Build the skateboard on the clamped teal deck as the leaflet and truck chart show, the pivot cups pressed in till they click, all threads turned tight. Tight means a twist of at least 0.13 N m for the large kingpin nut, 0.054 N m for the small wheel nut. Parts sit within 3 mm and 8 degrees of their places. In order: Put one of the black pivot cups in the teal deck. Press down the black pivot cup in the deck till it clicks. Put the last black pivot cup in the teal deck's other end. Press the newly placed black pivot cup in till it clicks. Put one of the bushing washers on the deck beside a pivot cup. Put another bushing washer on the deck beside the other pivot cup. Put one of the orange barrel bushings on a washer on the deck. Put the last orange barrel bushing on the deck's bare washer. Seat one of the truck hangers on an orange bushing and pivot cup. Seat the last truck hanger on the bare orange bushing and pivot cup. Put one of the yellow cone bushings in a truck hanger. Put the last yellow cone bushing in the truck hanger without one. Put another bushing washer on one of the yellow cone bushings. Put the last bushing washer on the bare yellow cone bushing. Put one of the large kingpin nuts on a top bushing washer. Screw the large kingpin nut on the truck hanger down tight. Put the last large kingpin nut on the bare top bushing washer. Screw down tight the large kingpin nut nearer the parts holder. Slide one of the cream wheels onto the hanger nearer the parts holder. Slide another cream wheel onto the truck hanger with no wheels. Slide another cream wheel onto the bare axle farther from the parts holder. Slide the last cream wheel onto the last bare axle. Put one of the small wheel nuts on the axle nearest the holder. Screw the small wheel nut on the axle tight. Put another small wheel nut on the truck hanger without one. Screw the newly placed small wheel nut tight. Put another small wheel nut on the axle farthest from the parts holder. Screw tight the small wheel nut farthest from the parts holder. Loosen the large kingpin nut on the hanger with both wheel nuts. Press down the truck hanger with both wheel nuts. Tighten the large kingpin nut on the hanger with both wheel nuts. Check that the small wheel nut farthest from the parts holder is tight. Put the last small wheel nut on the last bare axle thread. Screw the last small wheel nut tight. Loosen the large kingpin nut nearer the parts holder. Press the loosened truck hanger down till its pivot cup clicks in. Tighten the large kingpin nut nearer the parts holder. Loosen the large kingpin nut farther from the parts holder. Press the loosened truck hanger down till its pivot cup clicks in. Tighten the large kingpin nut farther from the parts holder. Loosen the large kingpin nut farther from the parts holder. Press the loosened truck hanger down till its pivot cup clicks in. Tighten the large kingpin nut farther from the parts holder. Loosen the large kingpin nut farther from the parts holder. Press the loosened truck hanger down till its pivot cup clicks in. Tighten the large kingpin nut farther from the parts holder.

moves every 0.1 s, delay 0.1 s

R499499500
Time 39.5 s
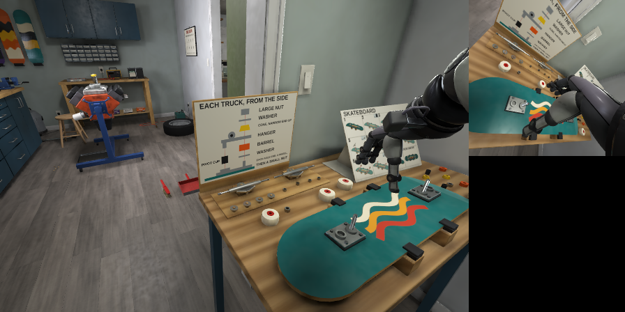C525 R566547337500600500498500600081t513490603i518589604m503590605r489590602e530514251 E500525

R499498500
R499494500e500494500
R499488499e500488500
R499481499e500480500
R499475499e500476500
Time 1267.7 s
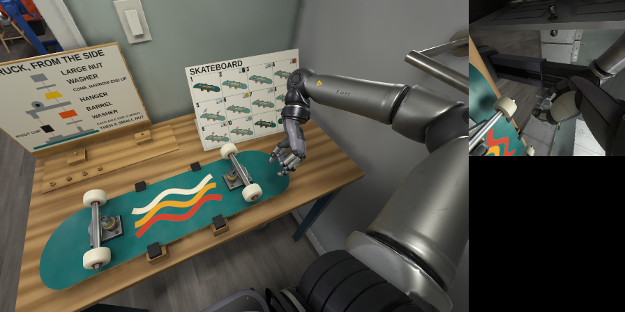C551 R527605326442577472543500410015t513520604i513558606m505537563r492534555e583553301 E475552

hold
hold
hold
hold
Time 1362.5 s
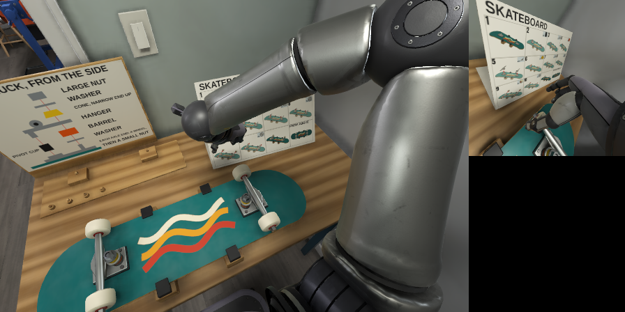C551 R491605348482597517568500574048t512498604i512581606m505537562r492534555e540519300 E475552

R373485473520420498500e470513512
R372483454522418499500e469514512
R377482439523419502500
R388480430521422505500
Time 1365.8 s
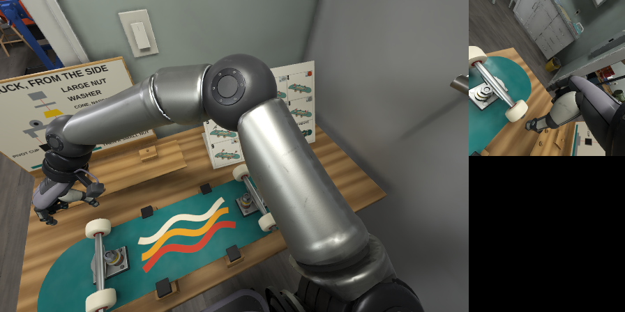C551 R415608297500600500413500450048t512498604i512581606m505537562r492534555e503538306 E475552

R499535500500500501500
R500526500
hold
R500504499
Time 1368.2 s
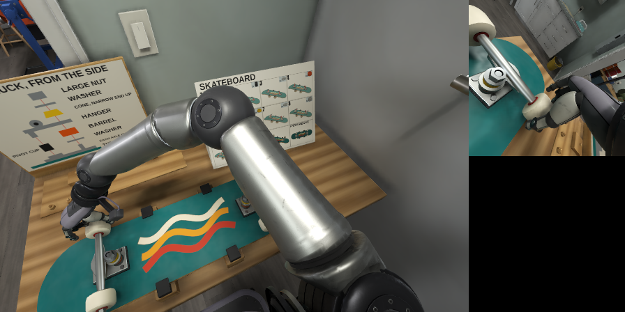C551 R414630296500600500413499450047t512499605i512581606m505537562r492534555e497550309 E475552

hold
hold
hold
hold
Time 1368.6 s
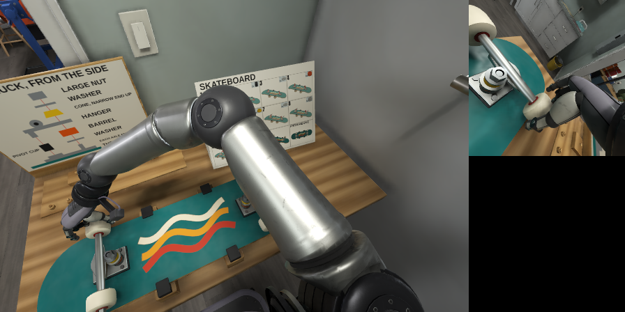C551 R414630296500600500413500450048t512498605i512581606m505537562r492534555e497550309 E475552

hold
R498499498
R495499497
R494499496
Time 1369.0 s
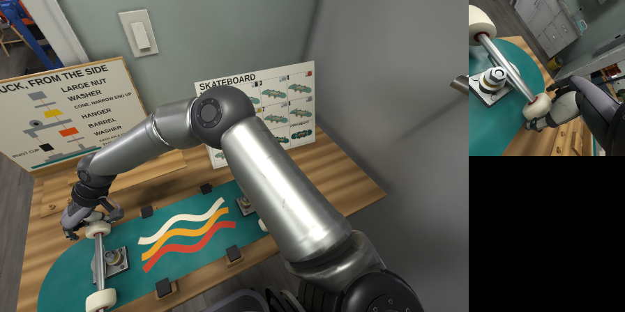C551 R414630296500600500413499450048t512498605i512581606m505537562r492534555e497550309 E475552

R494500496
hold
R498500498
R503499501t500504501
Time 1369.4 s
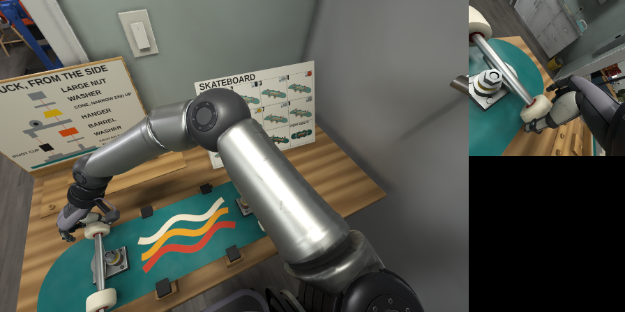C551 R412630295500600500413500450052t512495604i512581606m505537562r492534555e496551308 E475552

R507499502
R507499503t500505501
Rt500504500
Rt500501500
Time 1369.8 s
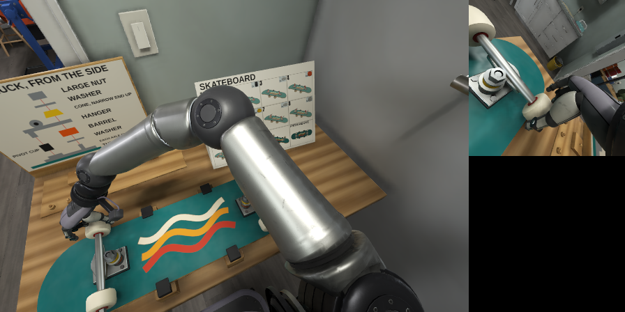C551 R414630296500600500413499450048t512499605i512581606m505537562r492534555e497550309 E475552

Rt500499500
R500500499
hold
hold
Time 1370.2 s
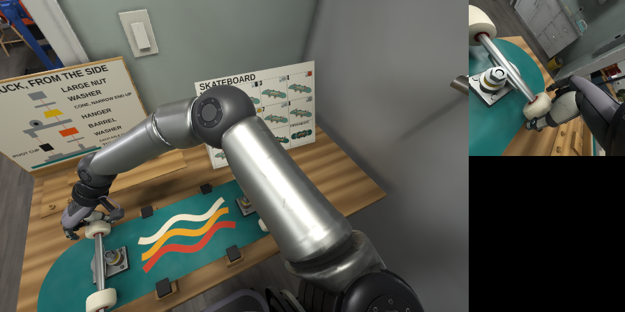C551 R414630296500600500413499450048t512498605i512581606m505537562r492534555e498550309 E475552

hold
hold
hold
hold
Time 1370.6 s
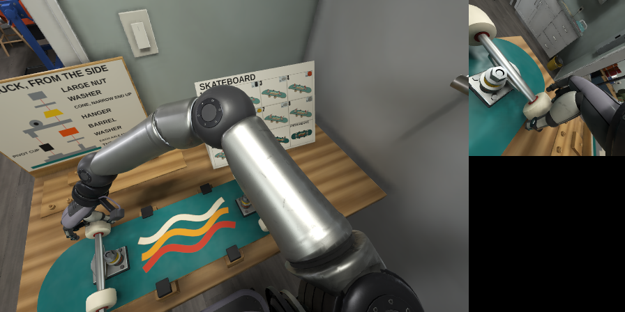C551 R414630296500600500413500450048t512498605i512581606m505537562r492534555e498550309 E475552

R497499498
R495499497
R493499496
R494500496
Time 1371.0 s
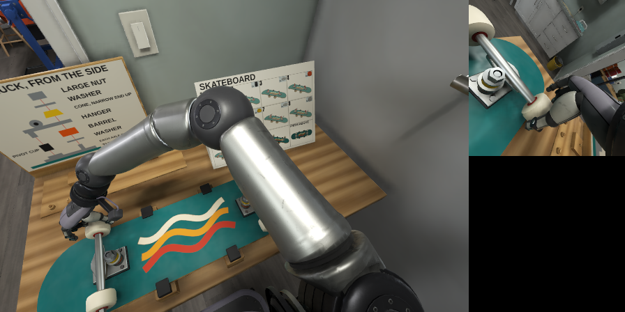C551 R413630296500600500413500450049t512498605i512581606m505537562r492534555e497550308 E475552

Rt500501500
Rt500502500
R503499500t500504500
R507499502
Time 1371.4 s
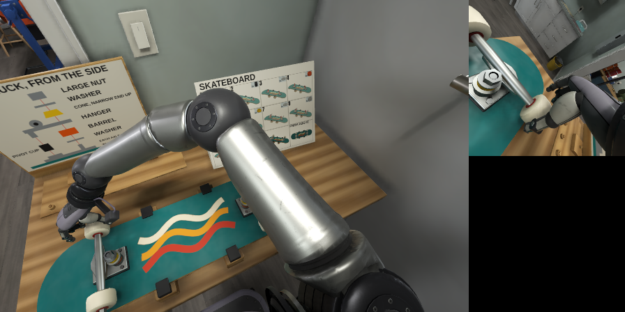C551 R412630295500600500413500450052t512495604i512581606m505537562r492534555e496551308 E475552

R507499503t500505501
Rt500504500
R502500500t500501500
Rt500499500
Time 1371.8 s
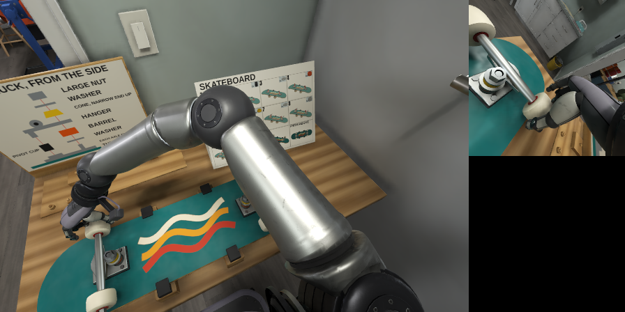C551 R414630296499600500413499450046t513500605i512581606m505537562r492534555e497550309 E475552

hold
hold
R501491500
R502481501
R502470500
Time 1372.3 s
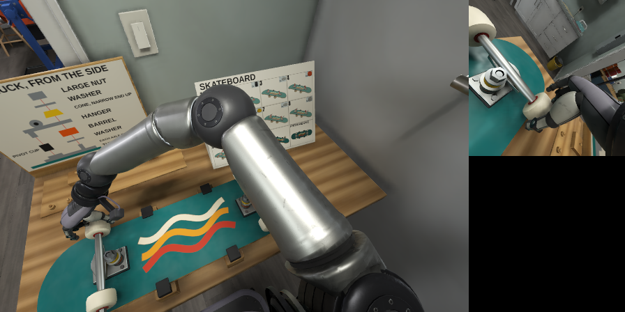C551 R414629296500600500413499450048t512498605i512581606m505537562r492534555e498550309 E475552

R501463500
R500458499
R500457499
R500468499
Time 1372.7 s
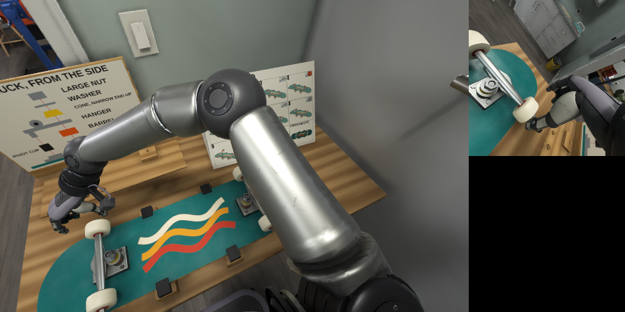C551 R414617296499600500413499450048t512498605i512581606m505537562r492534555e500543308 E475552

hold
hold
R500498499
hold
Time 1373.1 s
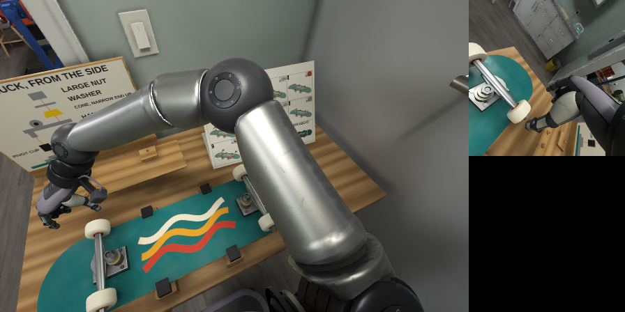C551 R414611296500600500413499450048t512498605i512581606m505537562r492534555e502539306 E475552

hold
B499503500
B496511500
B492523500
B487535500
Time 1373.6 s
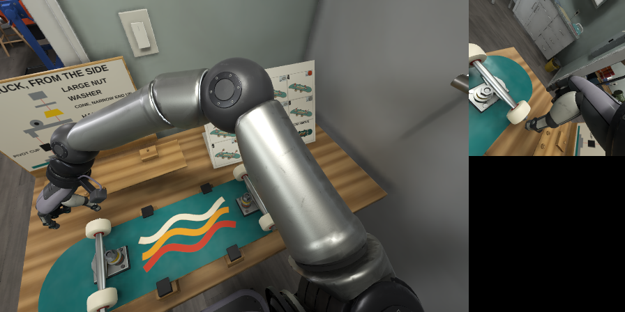C551 R414610296499600499413499450048t512498605i512581606m505537562r492534555e501539305 E475552

B484545500
R498500497 B481554500
B479559499
B478562499
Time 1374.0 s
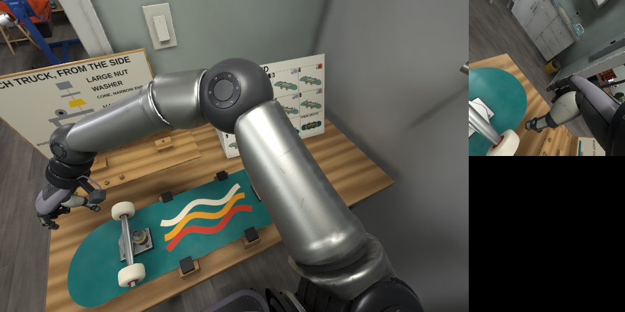C551 R414610296499600500413499450048t512498605i512581606m505537562r492534555e501539306 E475552

B478562500
B479560500
B481555500
B483548500
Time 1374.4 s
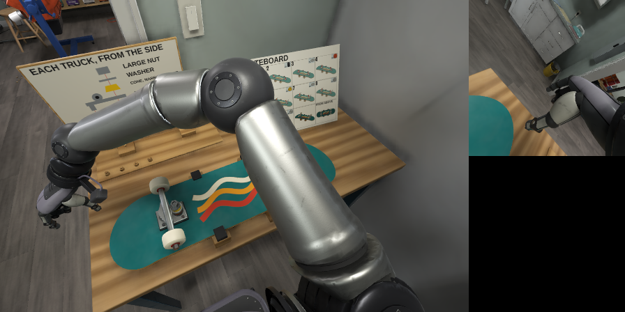C551 R415611296500600500413500450048t512498605i512581606m505537562r492534555e502539307 E475552

B486538500
B490527499
B495514500
hold
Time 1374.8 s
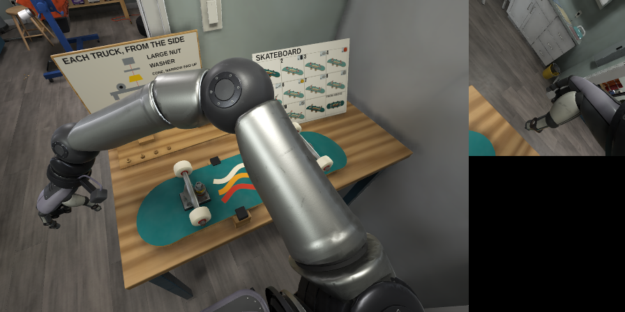C551 R415611297500600500413500450048t512498605i512581606m505537562r492534555e503539307 E475552

hold
hold
hold
hold
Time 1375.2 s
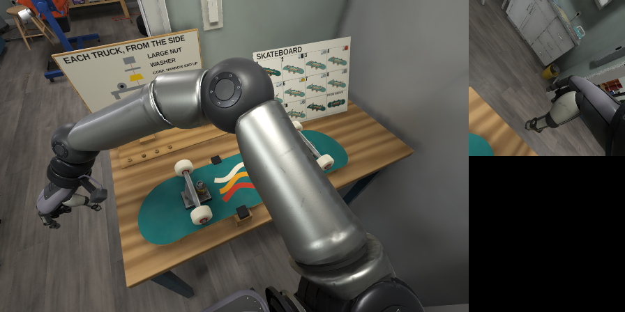C551 R414611296499600500413499450048t512498605i512581606m505537562r492534555e502539306 E475552

hold
hold
hold
hold
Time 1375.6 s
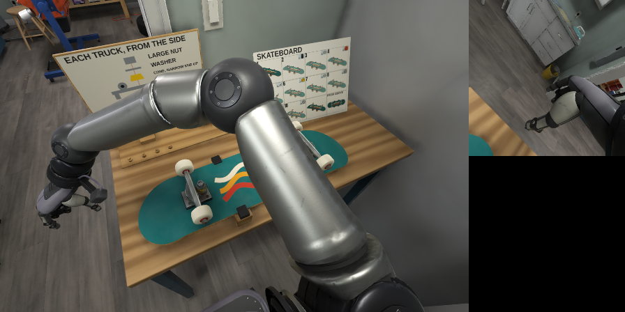C551 R414611296500600500413499450048t512498605i512581606m505537562r492534555e502539306 E475552

R497499497500500502500
R493498495500499506500
R487496491501499510500e500500500
R482494488502499515500e499499499
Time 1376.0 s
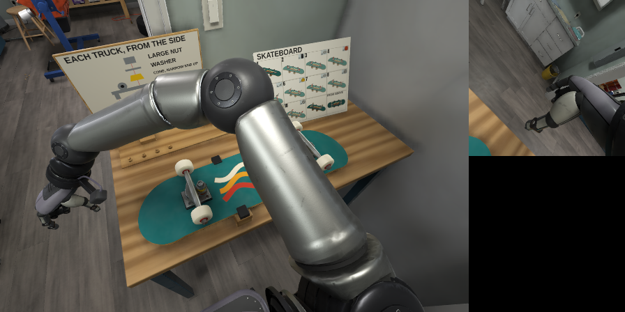C551 R414611296497600500414498450048t512498605i512581606m505537562r492534555e502540307 E475552

R477491486503500519500e499498498
R473489486504502522500e499500499
R472486488505504525500e499501500
R473485491508507526500
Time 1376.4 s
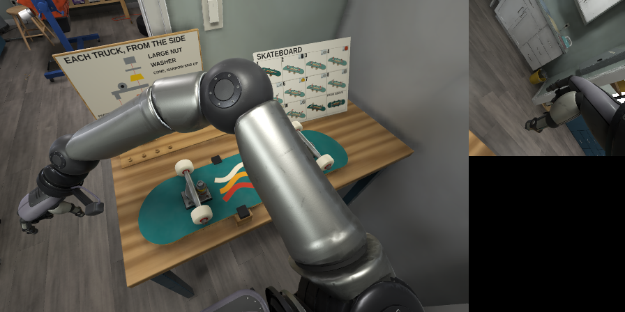C551 R406608292478598502416482449048t512498605i512581606m505537562r492534555e502539306 E475552

R476484496510511526500
R480484502513514525500e500502501
R486484508516518523500e500503502
R495486514519521519500e500503502
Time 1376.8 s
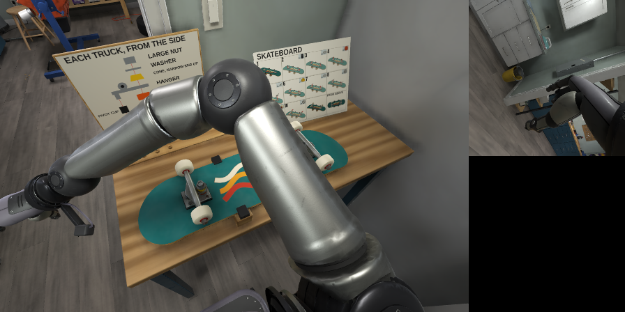C551 R397603291452586515419463455048t512498605i512581606m505537562r492534555e501539306 E475552

R505490520521525513500e499502501
R518498530523529505500e499501500
R535512547524536495500e500500500
R554525560524540484500e500499499
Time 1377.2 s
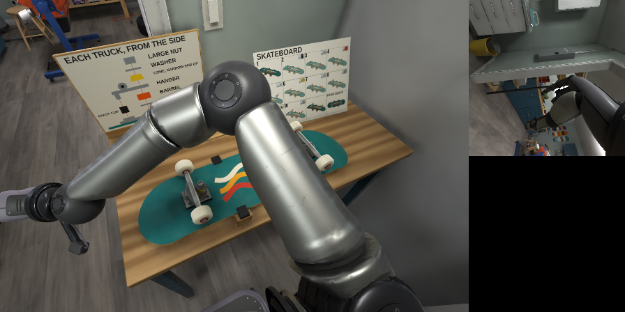C551 R396599298446570547416456468048t512498605i512581606m505537562r492534555e501540306 E475552

R570531564524542476500e500499499
R580528557523540470500e501498499
R584523546521537467500e500498499
R582517535517533465500e500498499
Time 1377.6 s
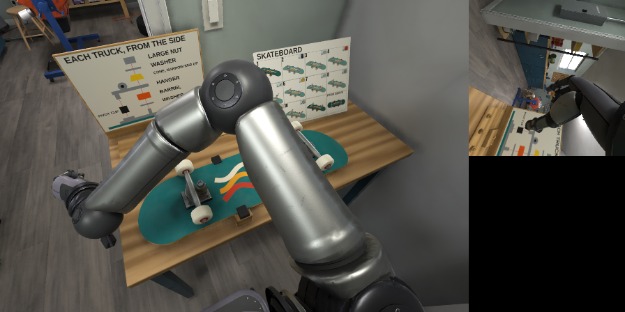C551 R418607318489559580402481501048t512498605i512581606m505537562r492534555e502540307 E475552

R575511525514528467500e500498499
R564505516511523471500e500499499
R550502510508517476500e499499499
R535499505505512483500e499499499
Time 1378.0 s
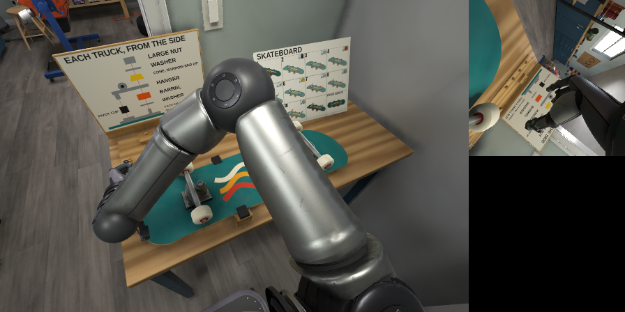C551 R445611329536539585407515533048t512498605i512581606m505537562r492534555e502539307 E475552

R519499502503507490500
hold
hold
hold
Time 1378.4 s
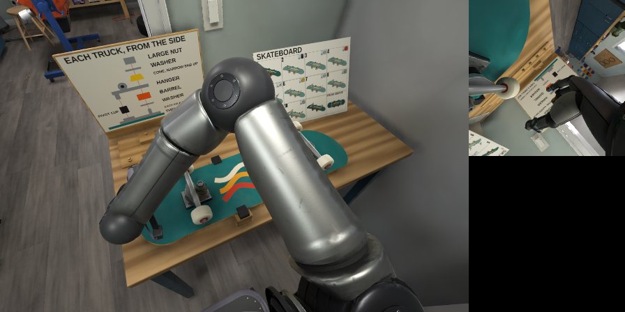C551 R454611330550528582414527543048t512498605i512581606m505537562r492534555e502539306 E475552

R500503500
R500523500t500509500i500492500
R500545500t500512500i500489500
R499563500500500501500i500489500e476544505
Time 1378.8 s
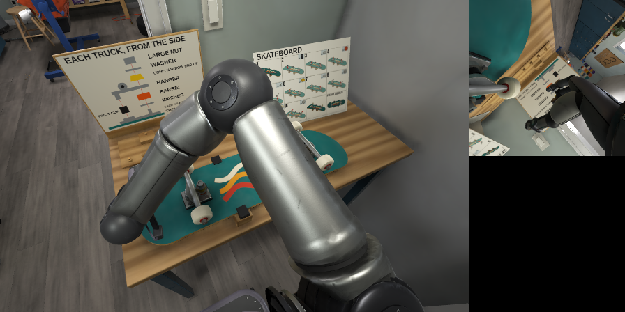C551 R454613331550528582414527544046t512499605i512579606m505537562r492534555e501540307 E475552

R499566500t500510500i500490500e477549504
R500549499t500509500i500489500
Rt500509500i500495500
Rt500503500i500497500
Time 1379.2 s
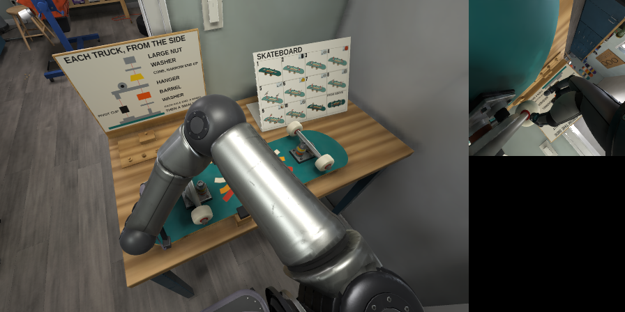C551 R454633331550528582414526544026t512513605i512565606m505537562r492534555e494554307 E475552

R500501499t501507499i501488498r500500499
Rt500502500i500497500r500500501
Rt501511497i501488497m500500499r500500499
R500490499t501507499i501495499
